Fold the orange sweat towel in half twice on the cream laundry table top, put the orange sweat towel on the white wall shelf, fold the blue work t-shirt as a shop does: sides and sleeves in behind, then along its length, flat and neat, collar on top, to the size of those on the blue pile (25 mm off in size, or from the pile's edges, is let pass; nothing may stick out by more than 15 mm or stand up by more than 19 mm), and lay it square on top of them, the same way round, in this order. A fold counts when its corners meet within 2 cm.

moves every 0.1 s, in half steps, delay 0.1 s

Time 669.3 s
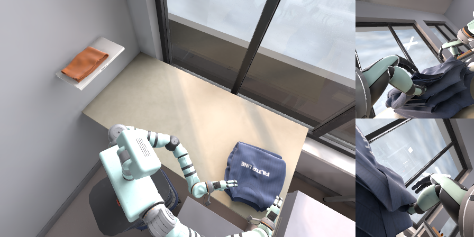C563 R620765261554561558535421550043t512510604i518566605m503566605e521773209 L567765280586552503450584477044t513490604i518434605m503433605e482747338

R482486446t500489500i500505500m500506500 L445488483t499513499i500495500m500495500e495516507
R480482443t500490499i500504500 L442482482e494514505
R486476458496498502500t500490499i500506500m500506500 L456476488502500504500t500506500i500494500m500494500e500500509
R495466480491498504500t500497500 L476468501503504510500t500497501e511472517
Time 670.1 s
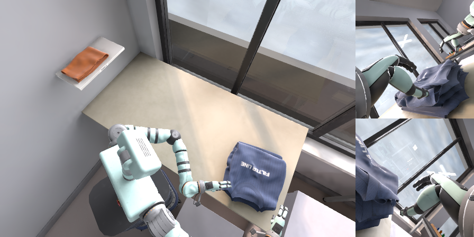C563 R618756248549569554538428558062t513501604i518575605m503575605e520764198 L554756278578562500439577482061t512498604i518425605m503424605e484742345

R499468498489496510500 L494468514503506519500e510444524
R500472500488496508500 L494470514504506518500e504456522
R502474499488496508500 L494472514504508518500
R502476499487498509500 L495476516503508519500
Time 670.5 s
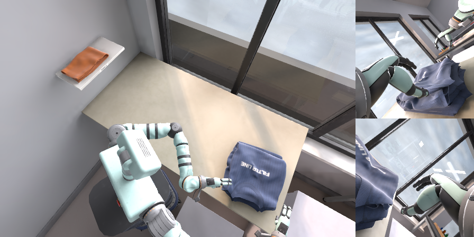C563 R618750248541578548542437566059t513503604i518575605m503575605e525752194 L552749281568573498427567489061t512498604i518424605m503424605e486728352

R503476501487498509500 L495478518502506517500
R504478503488496508500 L494478519504506516500
R504478503488496508500 L494478519504508518500
R504478503488498508500 L496478520504508518500
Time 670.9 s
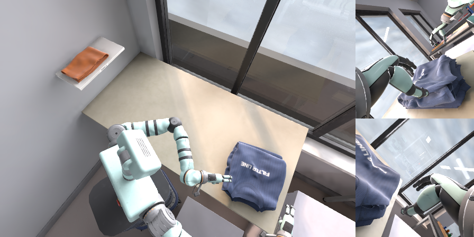C563 R620747248535584542544446572059t513503604i518575605m503575605e529746194 L551746285559581496419559494061t512498604i518424605m503424605e486724357

R504478503488498508500 L497476521504506516500
R504478503487496509500 L497478521502506517500
R504480504487496511500 L498480523503508519500e495468521
R505480506488496508500 L499480525504508518500e494478519
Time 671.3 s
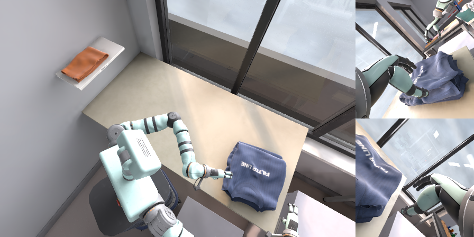C563 R621743248528590535545456578059t513503604i518575605m503575605e533738196 L551742289547588495412547500061t512498604i518424605m503424605e485718362

R505480506488498508500 L497480526504506518500e495492516
R505480506488498508500 L497482526502506517500
R506482508488496508500 L499484525502508517500
R507482510488496508500 L500484527504508518500
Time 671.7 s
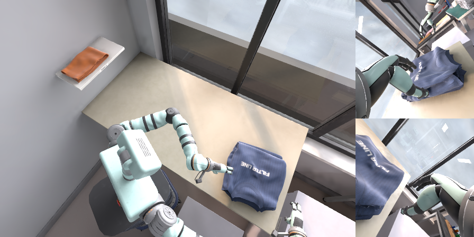C563 R623740249521594527546466582059t513503604i518576605m503575605e538732201 L551739295534594495406535506061t512498604i518424605m503424605e483714366

R507486510488498508500 L501484529504506518500
R508486507487498509500 L501484529504506516500
R509486509487498509500 L500486531504508516500
R508486512488496508500 L500488531504508518500
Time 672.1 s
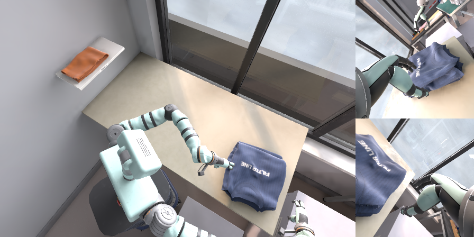C563 R625738251513597519546477586059t513503604i518576605m503575605e543726209 L551736301521598497403521512061t512498604i518424605m503424605e482710369

R508488512488496508500 L500490531503506519500
R509490509488498508500 L503492532502506517500
R512492510487498506500 L503492532504508516500
R508492512486498507500 L501494533504508516500
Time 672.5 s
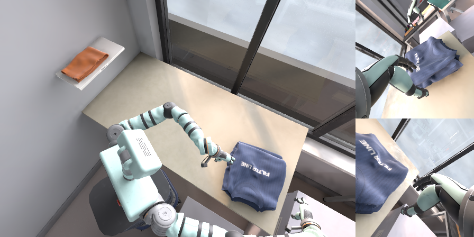C563 R629736253505599510544489589059t513503604i518576605m503575605e549715225 L552735309506600499402506519061t512498604i518424605m503424605e480708371

R497494513487498506500 L500496527502504513500
R489494510 L498496514501502506500
Re500490518
R492498497500500500500
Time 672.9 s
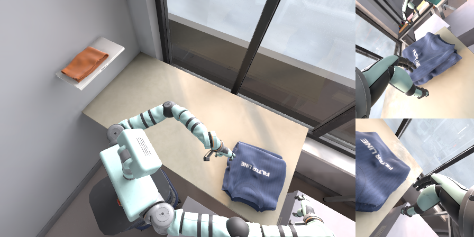C563 R630736254503600504544495590060t513503604i518576605m503575605e549708233 L552735313499600499402500521061t512498604i518424605m503424605e480707372

hold
hold
hold
hold
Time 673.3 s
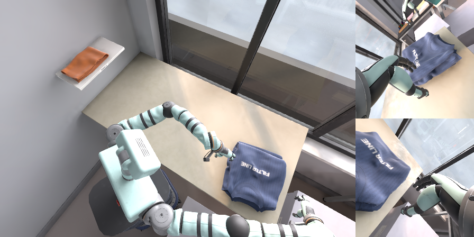C563 R629736254502600504544495590060t513503604i518576605m503575605e549706235 L552735313500600500402500521061t512498604i518424605m503424605e480707372

Re500494504 L496500511499502494500
L495506521496502488500
L495510530495504485500
L495510534494506483500
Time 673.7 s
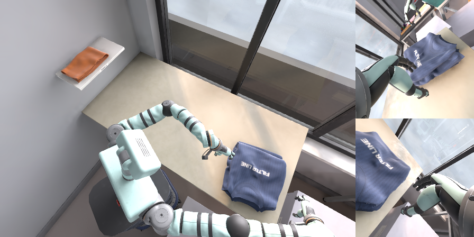C563 R630736254502600505544495590060t513503604i518576605m503575605e549705235 L552736316505600498403506522061t512498604i518424605m503424605e479709375

L495512536493506481500
L496516538492506479500
L495516540491506478500
L495518543490508476500
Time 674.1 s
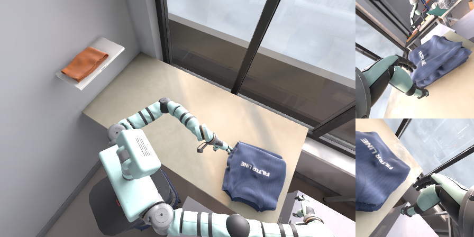C563 R630736254502600504544495590060t513503604i518576605m503575605e549705235 L552740324520598492406522526061t512498604i518424605m503424605e473718385

L495518545492508475500
L496520547492508475500
L496520547489508474500
L496520547489508474500
